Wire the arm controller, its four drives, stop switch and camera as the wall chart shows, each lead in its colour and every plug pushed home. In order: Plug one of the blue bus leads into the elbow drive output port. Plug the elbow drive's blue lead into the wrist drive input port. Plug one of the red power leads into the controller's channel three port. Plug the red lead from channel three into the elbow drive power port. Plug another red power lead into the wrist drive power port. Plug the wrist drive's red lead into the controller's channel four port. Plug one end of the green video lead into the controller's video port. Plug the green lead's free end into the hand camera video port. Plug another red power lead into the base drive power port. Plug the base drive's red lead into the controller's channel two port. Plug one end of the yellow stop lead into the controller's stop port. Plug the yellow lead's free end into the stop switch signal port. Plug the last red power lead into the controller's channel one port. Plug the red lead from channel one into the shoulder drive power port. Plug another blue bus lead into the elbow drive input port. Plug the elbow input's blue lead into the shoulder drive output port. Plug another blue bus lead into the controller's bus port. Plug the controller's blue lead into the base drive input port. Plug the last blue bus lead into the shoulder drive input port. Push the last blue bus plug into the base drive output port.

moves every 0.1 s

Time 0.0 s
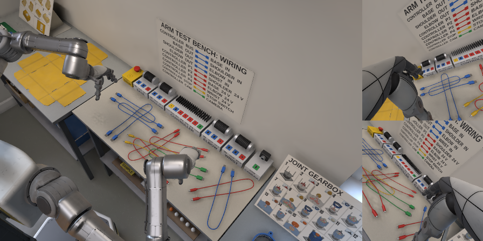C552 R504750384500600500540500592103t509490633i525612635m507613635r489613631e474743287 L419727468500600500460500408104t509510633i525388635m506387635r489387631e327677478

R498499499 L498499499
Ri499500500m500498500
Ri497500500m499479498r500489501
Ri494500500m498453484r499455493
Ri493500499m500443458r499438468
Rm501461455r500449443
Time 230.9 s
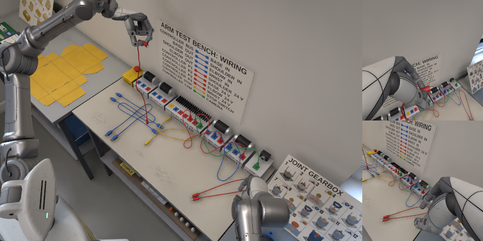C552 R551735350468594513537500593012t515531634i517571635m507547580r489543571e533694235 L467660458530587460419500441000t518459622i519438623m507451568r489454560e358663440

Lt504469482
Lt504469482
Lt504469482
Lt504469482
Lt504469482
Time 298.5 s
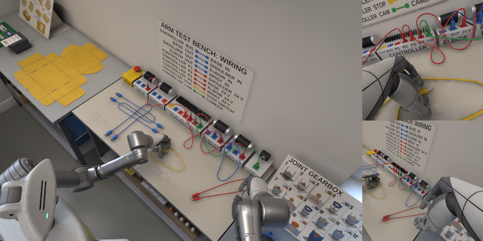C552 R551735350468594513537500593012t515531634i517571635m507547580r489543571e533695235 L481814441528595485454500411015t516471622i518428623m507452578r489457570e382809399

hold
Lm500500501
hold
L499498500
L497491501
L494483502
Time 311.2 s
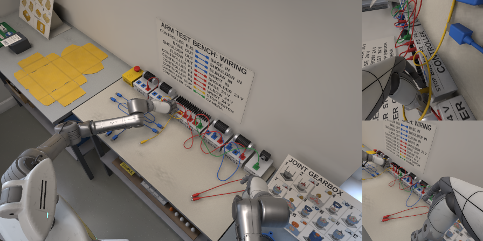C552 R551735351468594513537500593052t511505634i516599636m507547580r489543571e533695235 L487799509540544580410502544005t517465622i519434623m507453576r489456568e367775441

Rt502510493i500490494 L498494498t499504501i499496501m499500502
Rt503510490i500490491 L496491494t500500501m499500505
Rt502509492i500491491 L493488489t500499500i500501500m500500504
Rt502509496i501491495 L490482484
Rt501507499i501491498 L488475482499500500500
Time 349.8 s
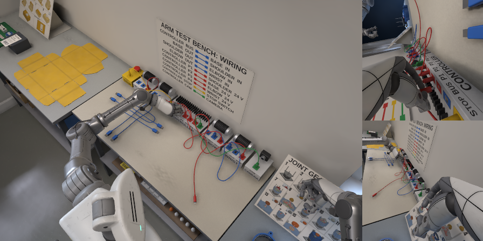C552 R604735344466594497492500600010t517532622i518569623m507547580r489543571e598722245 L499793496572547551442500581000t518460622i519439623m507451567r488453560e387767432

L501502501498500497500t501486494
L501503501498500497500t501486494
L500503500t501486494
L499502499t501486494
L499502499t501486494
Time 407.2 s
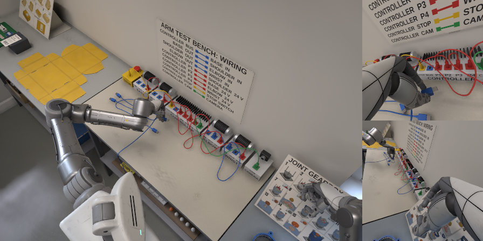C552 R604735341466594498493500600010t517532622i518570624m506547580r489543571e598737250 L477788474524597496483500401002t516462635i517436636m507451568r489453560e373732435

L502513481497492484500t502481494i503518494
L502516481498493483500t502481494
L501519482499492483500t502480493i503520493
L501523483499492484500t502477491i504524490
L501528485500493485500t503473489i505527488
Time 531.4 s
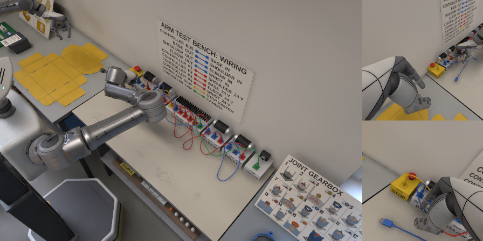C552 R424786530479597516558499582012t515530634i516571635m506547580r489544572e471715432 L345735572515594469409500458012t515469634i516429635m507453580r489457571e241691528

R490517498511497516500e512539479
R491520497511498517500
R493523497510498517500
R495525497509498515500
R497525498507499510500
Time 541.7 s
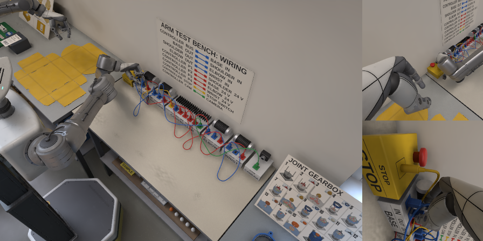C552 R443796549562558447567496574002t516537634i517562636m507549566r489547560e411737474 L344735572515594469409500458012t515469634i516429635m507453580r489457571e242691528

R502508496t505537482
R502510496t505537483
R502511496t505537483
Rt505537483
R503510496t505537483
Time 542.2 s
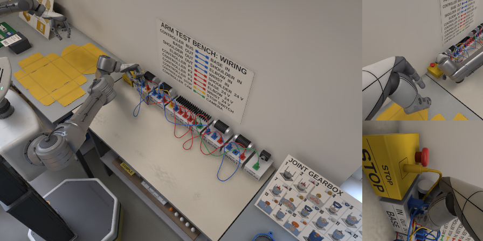C552 R443797549563558447567496574002t516537634i517563636m507549566r489547560e411739474 L344735572515594469409500458012t515469634i516429635m507453580r489457571e242691529

Rt505537483
R502507496t505537482
Rt505537482
Rt505537483
Rt505537483
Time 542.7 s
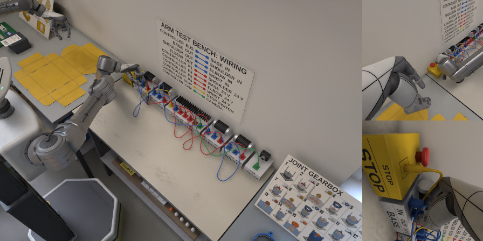C552 R443797549562558448567496575002t516537634i517562636m507549566r489547560e411739473 L344735572515594469409500458012t515469634i516429635m507453580r489457571e242691529

Rt505537483
Rt505537482
R501504497t504533486i507468484r500499501
R499500497500500500500t501516494i503485493m500500505r500498505
R499499497t499499499i500503499m500498508r500497509
R499499497500499500500t499493500i499508500m500498510r500498508
R498497497t499493500i499509500m500499509r500499506
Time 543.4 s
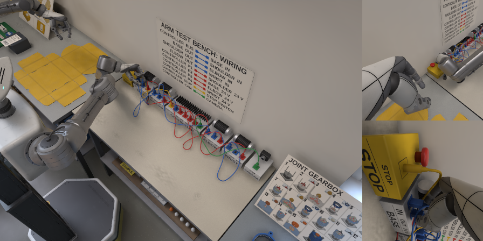C552 R443797549563558448566495575006t516534634i517566635m507547572r489544569e413737473 L345735572515594469409500458012t515469634i516429635m507453580r489457571e242691528

R499496496t499494500m500500507
R498494498t500498500i500502500m500501506
R494490501m500501507
R489484502t500501500m500501507
R486477501m500501504
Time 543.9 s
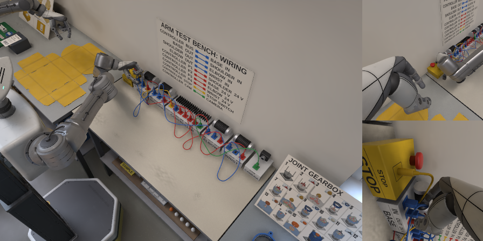C552 R440793550563558448566496575014t515529634i517572635m507547582r489544571e412735474 L345735572515594469409500458012t515469634i516429635m507453580r489457571e242691528

R484471496502501502500m500500499e501478503
R485468489505503506500e516468499
R487471482508504510500m500499498
R488479477510505512500m500499497
R489485476512506513500e535482486
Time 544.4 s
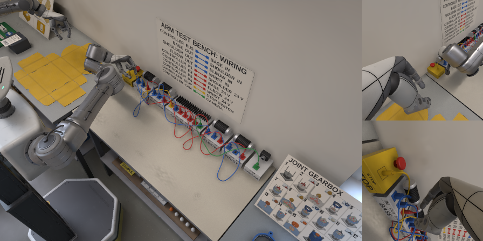C552 R431779545553571454569495572013t515530634i517571635m507547582r489544571e425719471 L345735572515594469409500458012t515469634i516429635m507453580r489457571e242690528

R489489477512506514500e531482486
R490491477511506513500e526478486
R490493477512506513500e525480485
R490494477512506513500e526487483
R491494477512506513500e526493482
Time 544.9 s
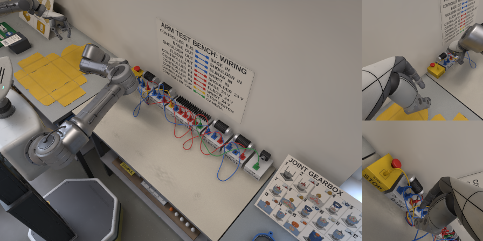C552 R424775534530591470577496564013t515530634i517571635m507547580r489544571e442709462 L344735572515594469409500458012t515469634i516429635m507453580r489457571e241690528

R492496477512506512500e527502481
R492496478513506512500e526507481
R491497478513505512500e526508479
R491498477513505511500e524510479
R491498476513506510500e523511479
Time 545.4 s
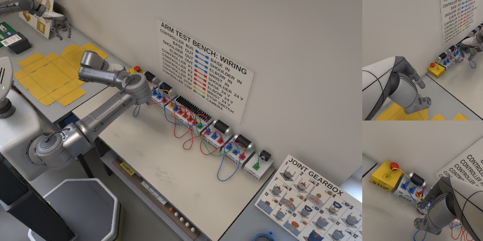C552 R418773523508599493583498556013t515530634i517571635m507547580r489544571e457711450 L345735572515594469409500458012t515469634i516429635m507453580r489457571e242691528

R490498476514506510500e522513479
R489499475514505510500e519514480
R489499473514505510500
R488499472514505510500
R486500470514505509500
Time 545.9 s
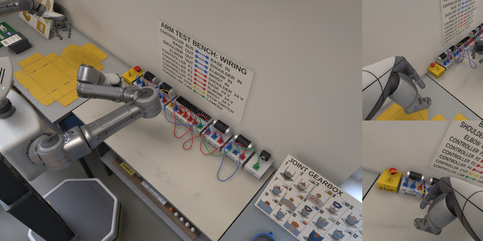C552 R411772511490597521588499547013t515530634i517571635m507547580r489544571e467719438 L345735572515594469409500458012t515469634i516429635m507453580r489457571e242691528

R486500472510503506500
R488500476505502504500
R492500484
R496500492500500500500
hold
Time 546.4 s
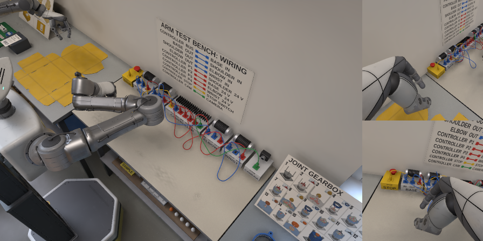C552 R406772501485594531590500544013t515530634i517571635m507547580r489544571e469725435 L344735572515594469409500458012t515469634i516429635m507453580r489457571e242691528

hold
hold
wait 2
R500500500
hold
hold
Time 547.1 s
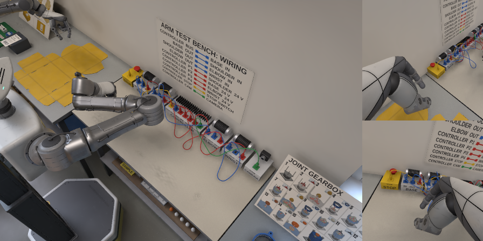C552 R406773502485594531590500544013t515530634i517571635m507547580r489544571e469725435 L345735572515594469409500458012t515469634i516429635m507453580r489457571e242691528

hold
hold
hold
hold
hold
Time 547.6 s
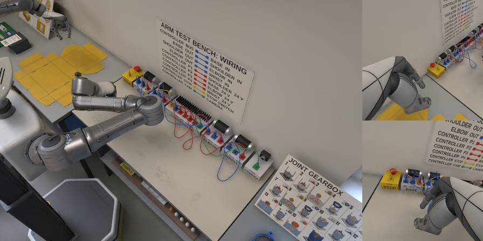C552 R406773501485594531590500544013t515530634i517571635m507547580r489544571e469725435 L345735572515594469409500458012t515469634i516429635m507453580r489457571e242691528

hold
hold
hold
hold
hold
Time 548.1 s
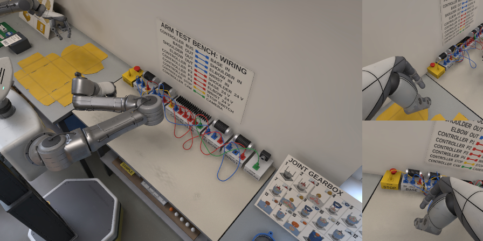C552 R406773501485594531590500544013t515530634i517571635m507547580r489544571e469725435 L345735572515594469409500458012t515469634i516429635m507453580r489457571e242691528

done
